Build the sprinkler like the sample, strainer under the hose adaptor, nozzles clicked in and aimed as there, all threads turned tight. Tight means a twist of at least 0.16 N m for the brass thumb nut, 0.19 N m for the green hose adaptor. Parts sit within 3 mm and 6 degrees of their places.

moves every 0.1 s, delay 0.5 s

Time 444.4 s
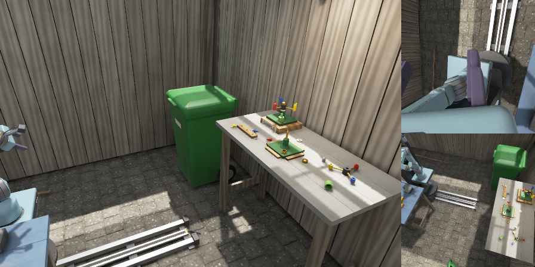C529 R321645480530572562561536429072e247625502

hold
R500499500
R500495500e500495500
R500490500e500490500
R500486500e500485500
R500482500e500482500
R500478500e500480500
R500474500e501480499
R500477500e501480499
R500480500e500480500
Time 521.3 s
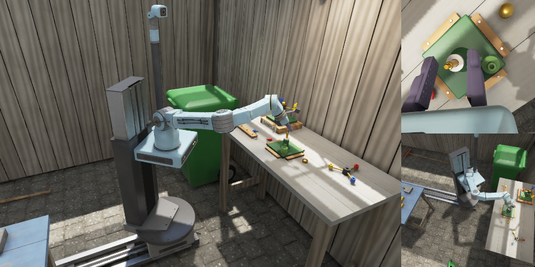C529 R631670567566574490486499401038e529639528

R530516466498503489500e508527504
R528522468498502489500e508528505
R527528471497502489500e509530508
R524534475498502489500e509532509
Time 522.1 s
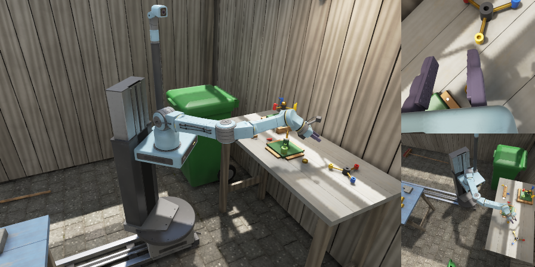C529 R657674536585549480478499402038e534658531

R502510499
hold
hold
hold
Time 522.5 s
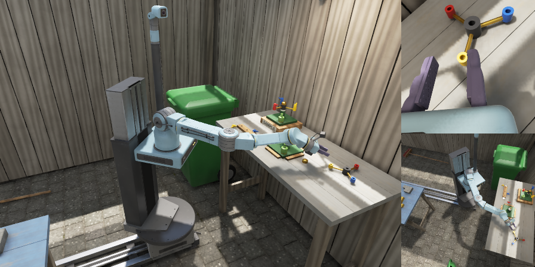C529 R665690527591535476475500403038e538672536

hold
R507507506500501500497
R513515511499502500493
R515519509
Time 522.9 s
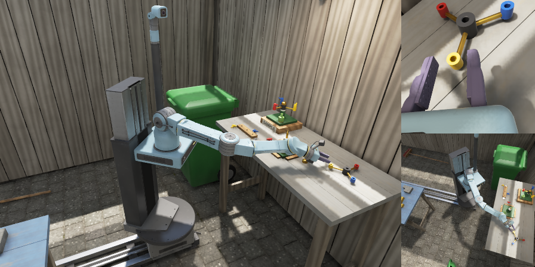C529 R666695526592531476474500403038e538675536

R511516501500501500500
R509513497
R507510498
R504505499
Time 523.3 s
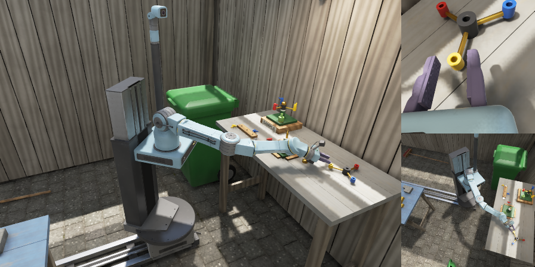C529 R669698529592531474473500404031e541676542

hold
hold
R500500501500500500495
R501500502500500501469
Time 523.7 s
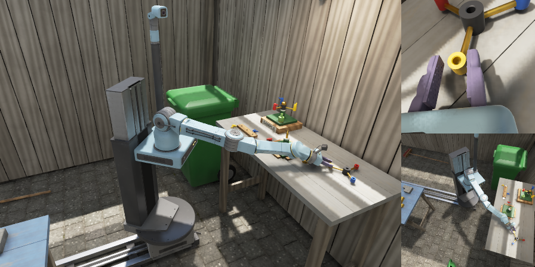C529 R673704529591531474472500404031e546678554

hold
R500499501500500500500
hold
hold
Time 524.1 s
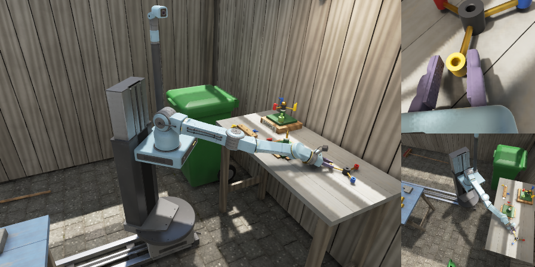C529 R673704529591531473472500404031e547678555

hold
hold
hold
R499486502
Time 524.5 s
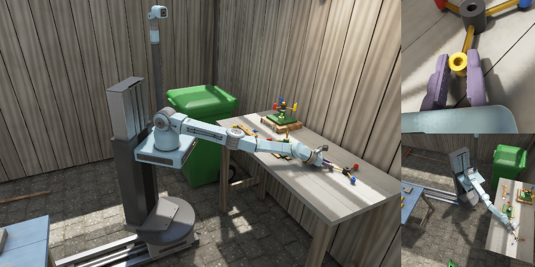C529 R673704529591531473472500404021e547678555

R497472504
R491465508500501500500
R487468514e486491469
R484468518e484491471
R479468523500501499500e485490473
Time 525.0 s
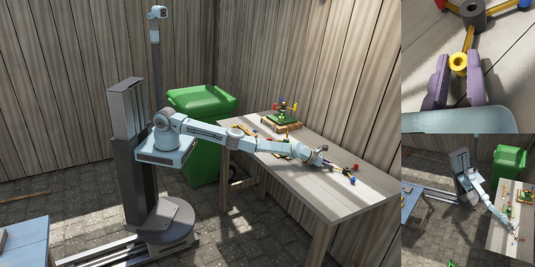C529 R673702529591531473472500404021e546677554

R473469529e485490474
R471472533e488494480
R470476535500501500500
R469481536
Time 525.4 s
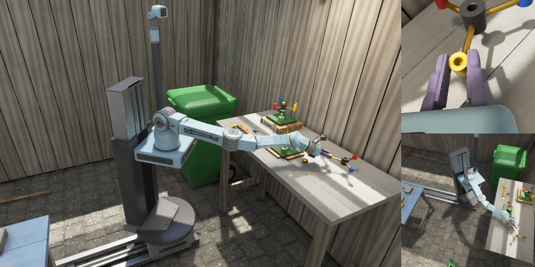C529 R668688535591532473471500404021e541671541

R468484537
R468487537500501501500
R468489537e500501500
R467491538500501500500
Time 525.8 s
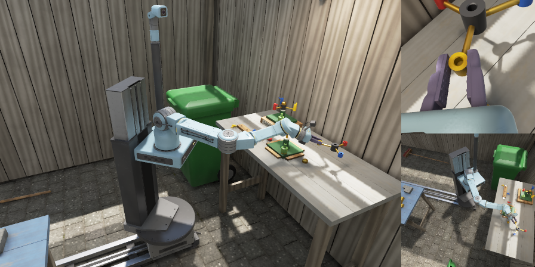C529 R656676548591531471470500405021e535668531

R466494539500501500500
R466496540
R466499540500501500500e507506510
R467504538e510510515
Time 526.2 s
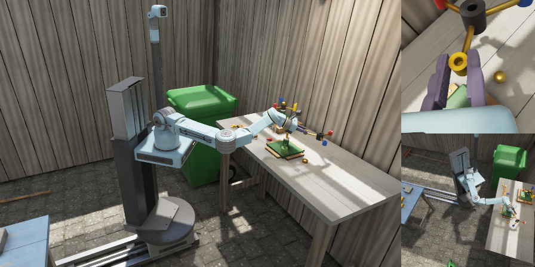C529 R642669564590532470468500405021e533667529

R473507533500501501500e509512514
R486505518e506505509
R497503506e502502503
Re500501500
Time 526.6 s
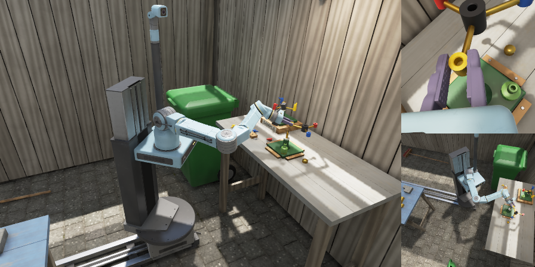C529 R626667581590531469467500406021e535668531

hold
R498501500
R493501499500501499500
R488501498
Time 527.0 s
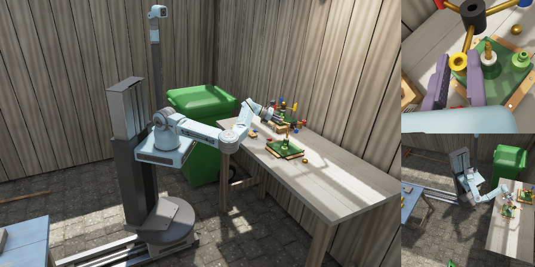C529 R619669589589532468466500406021e537671535

R485502498500502499500
R487502498
R492504499
R497505499
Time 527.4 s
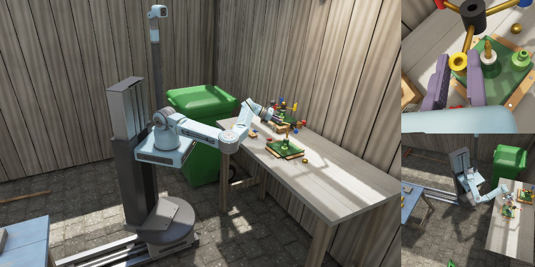C529 R618669589589532468466500406021e537671535

R499505500
R500504500
R500504500
R500505500
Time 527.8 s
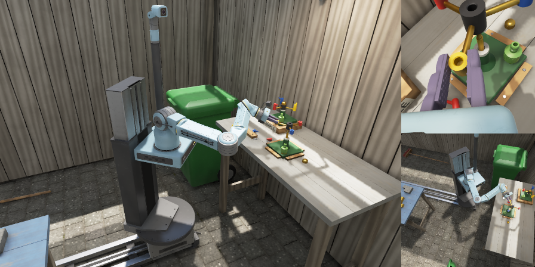C529 R612670588589531466464501407021e536673533

R500508500
R500509500
R500509500
R500510500
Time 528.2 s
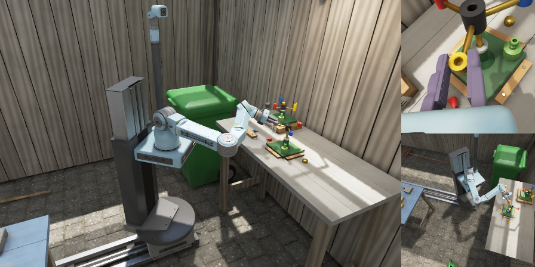C529 R612672588589531466464501407021e535674533

R500512500e499510501
R500513500e498512500
R500513500
R500511500
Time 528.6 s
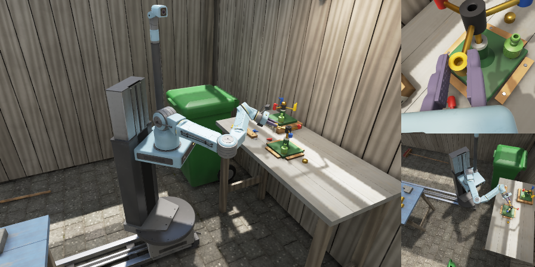C529 R612676588589531466464501407021e535676533

R500509501
R500506501
hold
R500501500
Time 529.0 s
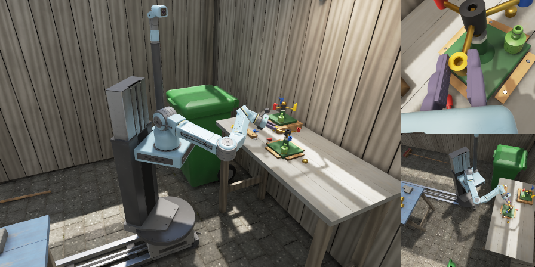C529 R612681588589531466464501407021e534680532

hold
hold
hold
R500500500500500501510
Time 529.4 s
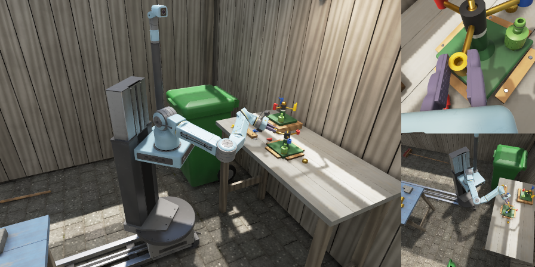C529 R612684588589531466464500407021e534682533

hold
hold
hold
hold
R499499500
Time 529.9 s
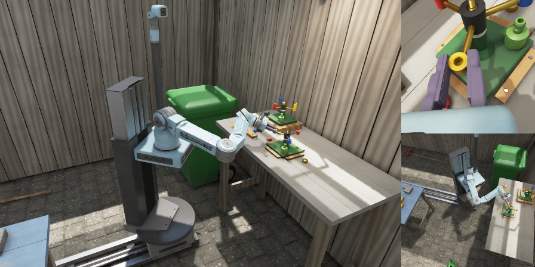C529 R612684588589531466464500407023e534682533

R496497500
R492493501
R488490503
R486487505
R488488505
R494494503
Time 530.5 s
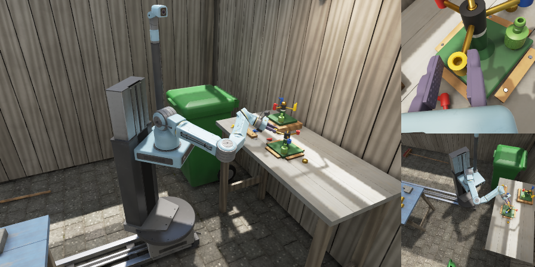C529 R612684588589531466464500407031e534681532

hold
R500500500
hold
R503496495500498501503
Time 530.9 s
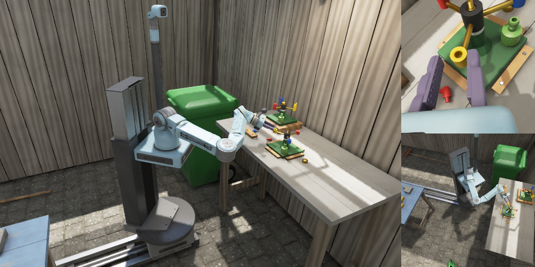C529 R607679590589531466464500407031e534681533

R513487484500492505500
R522482474499487509505e482471471
R526485468499484510500e479477472
R528492467499483509504e478487474
